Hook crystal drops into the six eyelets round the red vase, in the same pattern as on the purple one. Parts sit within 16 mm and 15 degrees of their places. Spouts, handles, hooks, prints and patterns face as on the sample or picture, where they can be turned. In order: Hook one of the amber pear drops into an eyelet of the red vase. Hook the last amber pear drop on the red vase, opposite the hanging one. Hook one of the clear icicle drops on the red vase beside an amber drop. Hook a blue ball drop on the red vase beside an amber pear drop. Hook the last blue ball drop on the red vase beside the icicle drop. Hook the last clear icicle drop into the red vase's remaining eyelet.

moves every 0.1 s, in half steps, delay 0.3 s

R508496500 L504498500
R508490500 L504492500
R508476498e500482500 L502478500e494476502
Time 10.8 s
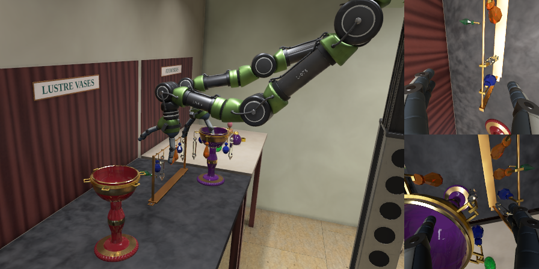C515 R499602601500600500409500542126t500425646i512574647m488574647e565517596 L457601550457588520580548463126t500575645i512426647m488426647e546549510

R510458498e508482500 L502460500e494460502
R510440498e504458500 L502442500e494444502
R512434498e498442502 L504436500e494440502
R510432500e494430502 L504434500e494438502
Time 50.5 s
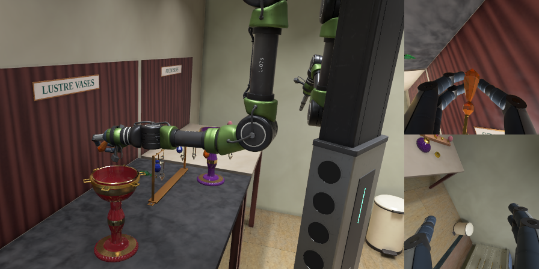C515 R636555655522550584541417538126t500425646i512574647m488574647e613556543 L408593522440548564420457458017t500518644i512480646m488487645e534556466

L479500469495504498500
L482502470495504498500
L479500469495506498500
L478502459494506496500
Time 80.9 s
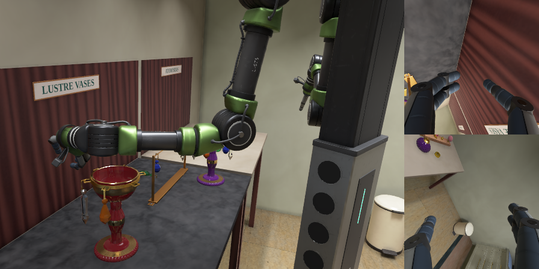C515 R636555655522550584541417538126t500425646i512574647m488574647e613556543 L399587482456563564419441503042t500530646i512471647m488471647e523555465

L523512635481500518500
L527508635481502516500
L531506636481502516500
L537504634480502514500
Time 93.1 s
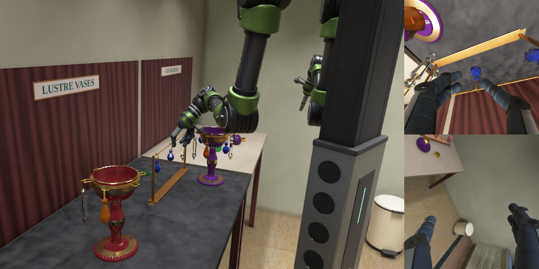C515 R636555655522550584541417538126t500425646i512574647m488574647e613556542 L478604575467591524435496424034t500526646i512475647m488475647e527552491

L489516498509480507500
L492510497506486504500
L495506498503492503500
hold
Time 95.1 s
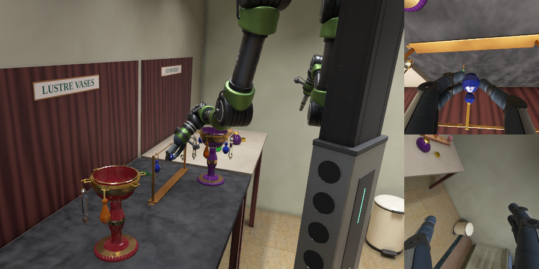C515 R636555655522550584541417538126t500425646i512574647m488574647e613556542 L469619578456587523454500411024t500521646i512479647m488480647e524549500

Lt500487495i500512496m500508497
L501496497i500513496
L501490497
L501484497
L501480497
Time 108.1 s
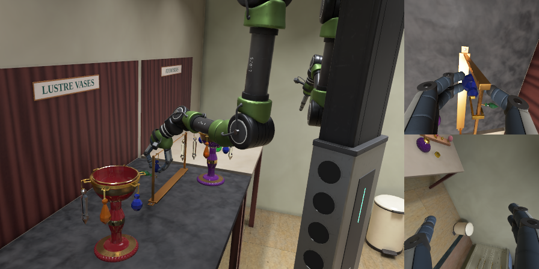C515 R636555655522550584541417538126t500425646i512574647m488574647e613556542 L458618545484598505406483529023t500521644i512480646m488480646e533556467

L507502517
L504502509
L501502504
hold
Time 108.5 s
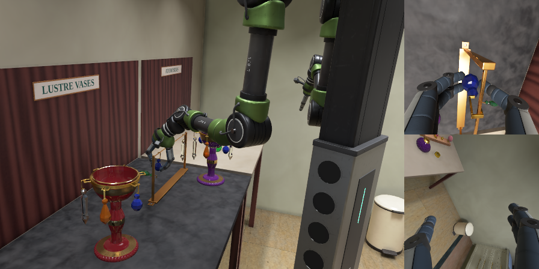C515 R636555655522550584541417538126t500425646i512574647m488574647e613556543 L460618549483598504406483529023t500520644i512480646m488480646e531556469

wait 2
Lt500497499i500503499m500503499
Lt500501500i500501500m500501500
Lt500502500i500498500m500498500
Lt500503500i500497500m500497500
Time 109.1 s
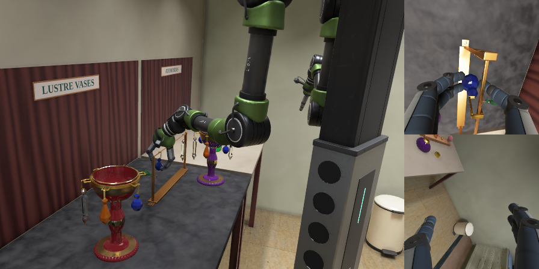C515 R636555655522550584541417538126t500425646i512574647m488574647e613556542 L460618550483598505406483529023t500520644i512480646m488480646e531556469

Lt500503500i500495500m500495500
Lt500506500i500493500m500493500
L501498497t500505501m500494500
Lt500504501
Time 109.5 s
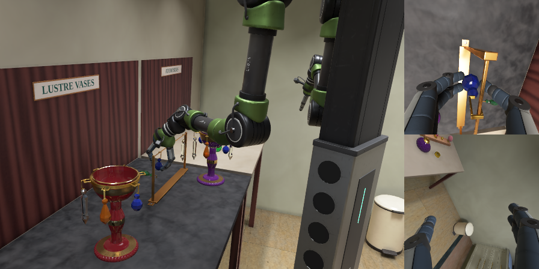C515 R636555655522550584541417538126t500425646i512574647m488574647e613556543 L460619550483599504406483529028t500523644i512478646m488478646e531556469

Lt500503501
Li500499500m500499500
L501496497
L501490497
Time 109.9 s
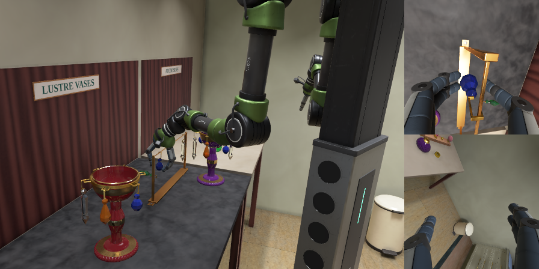C515 R636555655522550584541417538126t500425646i512574647m488574647e613556542 L460619550483598504406483529039t500528645i512472646m488472646e531556469

L503478497
L507460497
L511440496
L515424494
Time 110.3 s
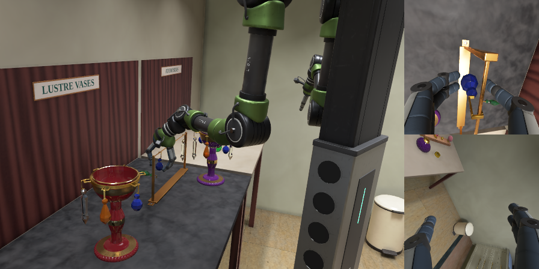C515 R636555655522550584541417538126t500425646i512574647m488574647e613556542 L460618550483598504406483529041t500530646i512471646m488472646e531556469

L515414494
L515412494
L515418494501502502500
L514430492501504508500
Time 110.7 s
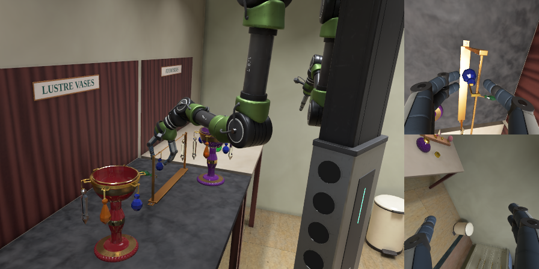C515 R636555655522550584541417538126t500425646i512574647m488574647e613556542 L462608549483598505406482529041t500530646i512471646m488472646e532556467

L514444492503508514500t500498500i500501500m500501500
L514458492503510518500t500495499i500503500m500503500
L514470492502514523500t500499500i500501500m500501500
L513480490502516527500t500496499i500503499m500503499
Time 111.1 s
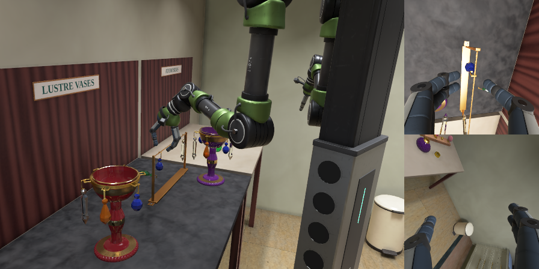C515 R636555655522550584541417538126t500425646i512574647m488574647e613556542 L464594548481598505407480530041t500530646i512471646m488472646e534556465

L513490490503518531500t500499500i500502500m500502500
L511498489504520533500t500497500
L511506489505522535500t500495499i500504500m500504500
L508510488503526535500t500499500i500501500m500501500
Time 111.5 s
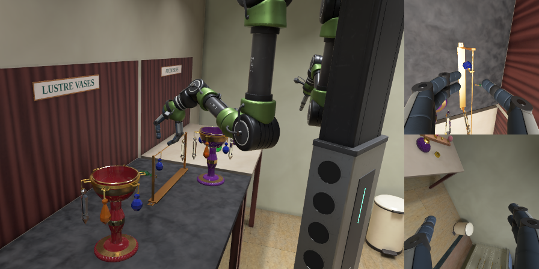C515 R636555655522550584541417538126t500425646i512574647m488574647e613556542 L466589548468594509413467538036t500526645i512474646m488474646e537555458

L511516489503528535500t500502500
L508518488500530534500t500503501m500499500
L509522490500532532500
L508522488497534531500
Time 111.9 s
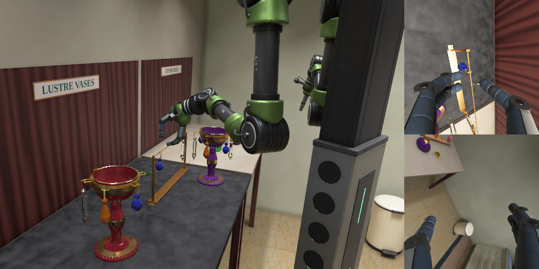C515 R636555655522550584541417538126t500425646i512574647m488574647e613556543 L467590546451586516428450547030t500523645i512476646m488476646e540554448

L509524490494536528500
L507526491493536526500
L508526493490536523500
L506526493487536522500
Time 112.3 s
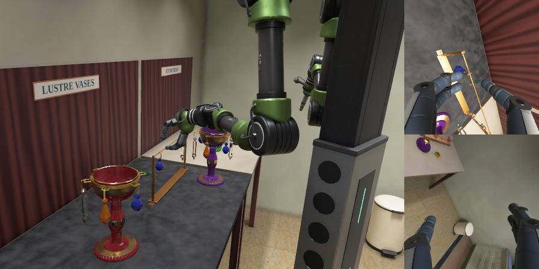C515 R636555655522550584541417538126t500425646i512574647m488574647e613556543 L468593545439575526449438560033t500526645i512476646m488476646e544551440

L507526495484536519500
L504526499481536516500
L502524499477534513500
L502524499475534512500
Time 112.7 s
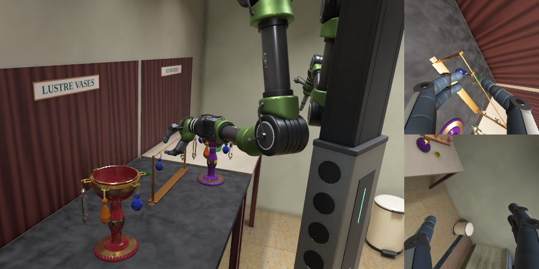C515 R636555655522550584541417538126t500425646i512574647m488574647e613556543 L469597544436568535472437572033t500526645i512476646m488476646e548550437

L501522502474532510500
L500522504471532507500
L496520506468530506500
L495520504465528505500
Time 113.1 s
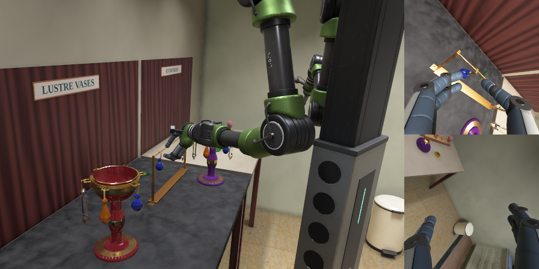C515 R636555655522550584541417538126t500425646i512574647m488574647e613556543 L470602544438568539493446584033t500526645i512476646m488476646e551550439

L493518505465526503500
L493516505465522503500
L491512505465520503500
L493512505466518500500
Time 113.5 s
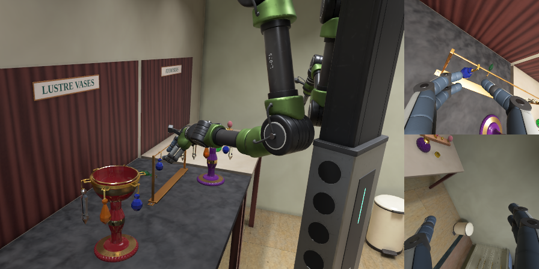C515 R636555655522550584541417538126t500425646i512574647m488574647e613556543 L470606546442573536511463592033t500526645i512476646m488476646e551551443

L494510507468516500500
L495510504470514501500
L495508504475512501500
L497506503478508500500
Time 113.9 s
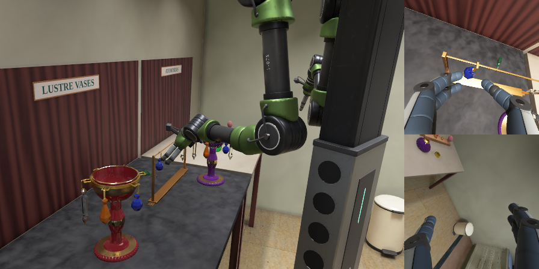C515 R636555655522550584541417538126t500425646i512574647m488574647e613556543 L468608547444579527523483596033t500526645i512476646m488476646e547553448

L499502503485506499500
L500500500
hold
hold
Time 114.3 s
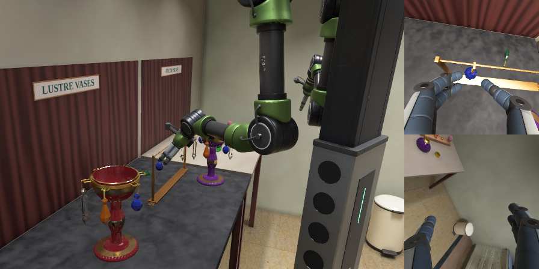C515 R636555655522550584541417538126t500425646i512574647m488574647e613556543 L467610548446582519529497596033t500526645i512476646m488476646e544554452

L494510500
L486522503499500503500
L479534506
L477536507
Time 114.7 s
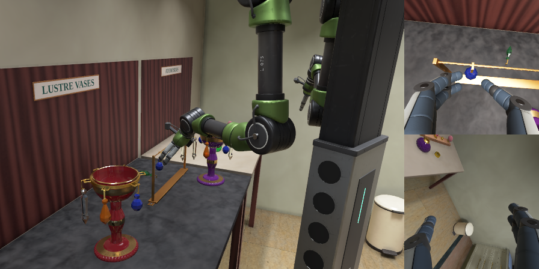C515 R636555655522550584541417538126t500425646i512574647m488574647e613556543 L467610548446582517530500595033t500526645i512476646m488476646e543554452

L479532506
L483526505
L490518502
L494510500t500496500i500503500m500503500
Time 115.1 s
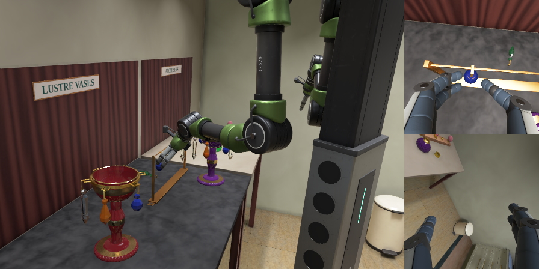C515 R636555655522550584541417538126t500425646i512574647m488574647e613556543 L464615549445582517530501595033t500526645i512476646m488476646e541555456

Lt500495500i500504500m500504500
Lt500495500
L499500498t500495500i500504500m500504500
Lt500499500i500504500m500504500
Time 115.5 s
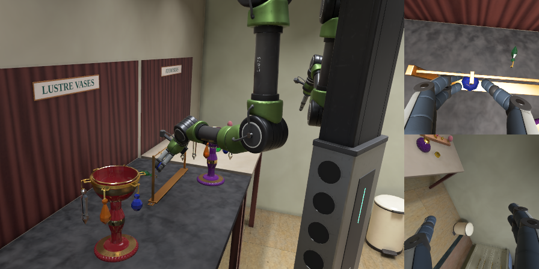C515 R636555655522550584541417538126t500425646i512574647m488574647e613556543 L462619550445582517530501595031t500524645i512477646m488477646e540555458

Lt500499500i500500501m500500501
Lt500494498i500503499m500503499
Lt500489496i500506498m500506498
Lt500486495i500510497m500509497
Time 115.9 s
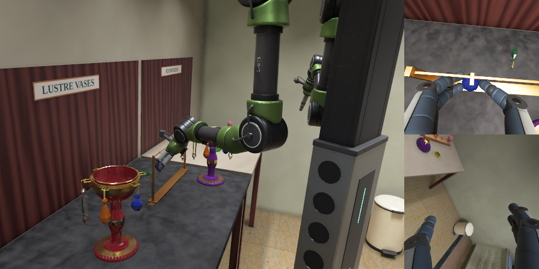C515 R636555655522550584541417538126t500425646i512574647m488574647e613556543 L462619550445582517530501595025t500522646i512479647m488480647e540555458

L501492497m500509497
L501486497i500510497m500510497
L503480497
L505478496
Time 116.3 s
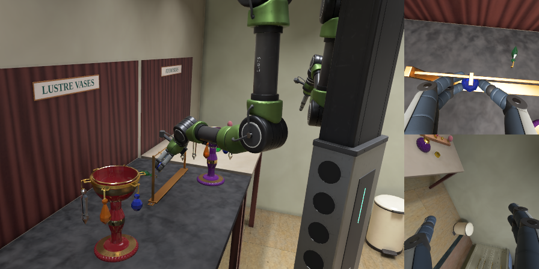C515 R636555655522550584541417538126t500425646i512574647m488574647e613556543 L462619550445582517530501595023t500519645i512480647m488480647e540555458

L513478495
L520482490502498499500
L523490482504496499500
L521498472506494498500
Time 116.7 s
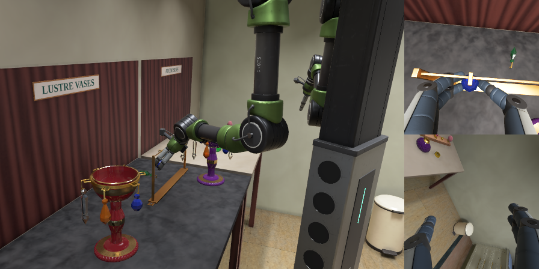C515 R636555655522550584541417538126t500425646i512574647m488574647e613556543 L462616549445582517530501595022t500519645i512480647m488480646e541555457

L515506462510490498500
L510514453512486498500
L506520444514482499500
L503524441516480498500
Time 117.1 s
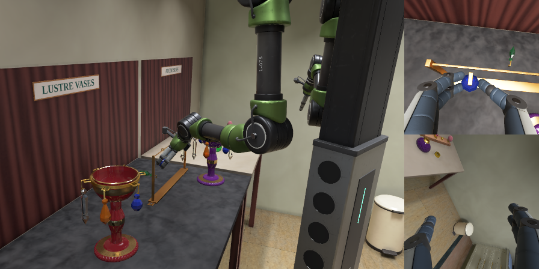C515 R636555655522550584541417538126t500425646i512574647m488574647e613556543 L465614547445582517528498596022t500519645i512480647m488480646e544554452

L499528436518476497500
L496530435519472499500
L493532432519468499500
L489532433520466501500
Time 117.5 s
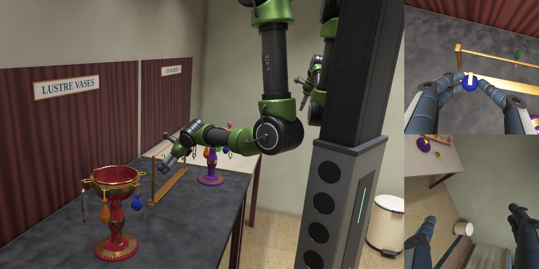C515 R636555655522550584541417538126t500425646i512574647m488574647e613556543 L466617539445581518519491598022t500519645i512480647m488480646e549553448

L485532433518462502500
L481532434516460502500
L475530437513456501500
L470528441513454501500
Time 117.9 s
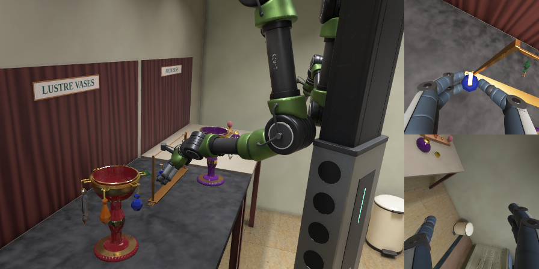C515 R636555655522550584541417538126t500425646i512574647m488574647e613556543 L465623527442579518499478598022t500519645i512480647m488480646e556550445

L469526443510452503500
L467524448508452503500t500489496i500511496m500511496
L463520454505452502500
L462518457503452501500
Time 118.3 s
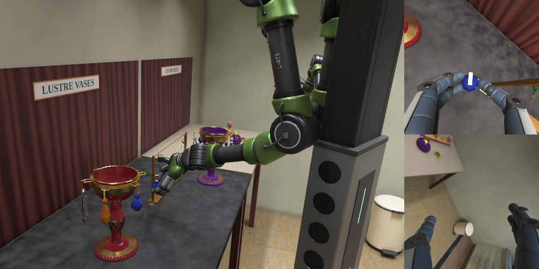C515 R636555655522550584541417538126t500425646i512574647m488574647e613556543 L461628516438578509475470592022t500519645i512480647m488480646e557550446

L459514462499452498500
L458510465499452496500
L456502470498452494500
L458498474495452493500
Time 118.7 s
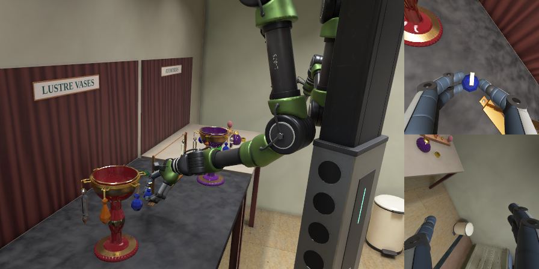C515 R636555655522550584541417538126t500425646i512574647m488574647e613556543 L454632508437577493450466580022t500519645i512480646m488480646e553552449

L455492479495452493500
L456488481495452491500
L454484481496452491500
L453480484496452491500
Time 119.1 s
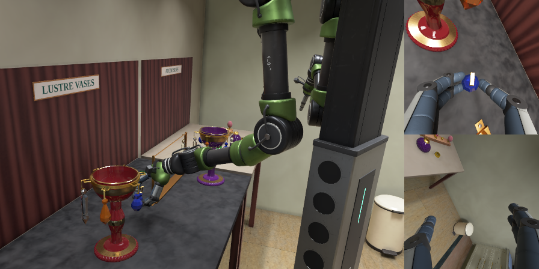C515 R636555655522550584541417538126t500425646i512574647m488574647e613556543 L447633503444579475429469563022t500520645i512480646m488480646e546554455

L453476484496452491500
L453472484498454488500
L452468482498454488500
L454466481498454488500
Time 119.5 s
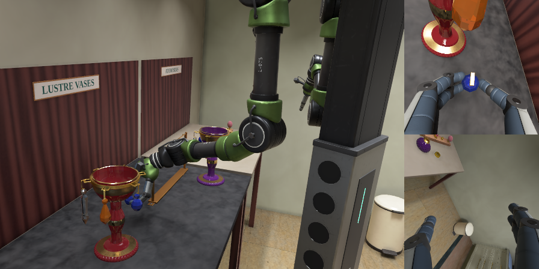C515 R636555655522550584541417538126t500425646i512574647m488574647e613556543 L439630499458581459412475541022t500520645i512480646m488480646e536556464

L456466481498452490500
L456464481500452489500
L457462478500452489500
L460462475500452489500
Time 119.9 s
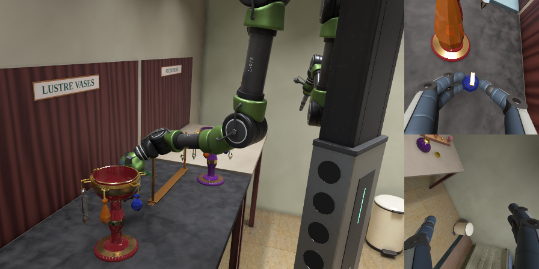C515 R636555655522550584541417538126t500425646i512574647m488574647e613556543 L432626497474582450404481519022t500520645i512480646m488480646e528556470

L463462471501454491500
L464462469501454491500
L466462468501454491500
L470462467501452491500
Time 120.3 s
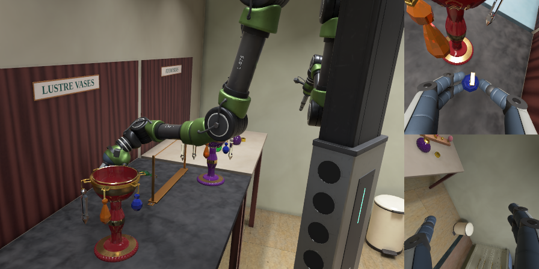C515 R636555655522550584541417538126t500425646i512574647m488574647e613556542 L425619492497584445402488487022t500520645i512480646m488480646e512552480

L474464465502452493500
L477464464502452493500
L482468464504452494500
L484468463504452494500
